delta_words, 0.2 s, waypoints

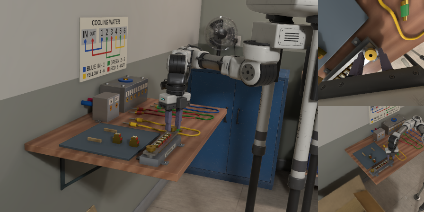R 73 411 1296, 0 100 0, 76 0 65, 36. Base. Camera 470, 1 25 97, 100 -6 0

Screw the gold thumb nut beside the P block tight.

R near 1 ccw 28 B500500500
